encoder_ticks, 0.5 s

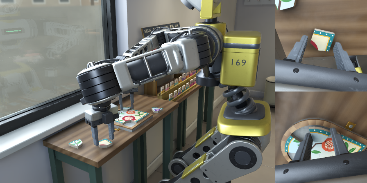R joints 85 21 -104 97 -96 76 138, 404 -49 39, -3 -2 -100, -87 -49 4, 39. L joints 77 61 -100 119 74 -75 35, 356 240 27, 0 0 -100, -44 -90 0, 55. Torso joints 275. Base. Camera -106 953 488, 39 -86 -32, -91 -40 -3
3010,2289,862,3155,959,2914,3616,39,2925,2741,907,3406,2884,1198,2448,55,275,0,0,2048

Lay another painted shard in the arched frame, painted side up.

3003,2268,862,3113,990,2939,3589,34,2917,2737,903,3400,2876,1206,2448,55,275,0,0,2048
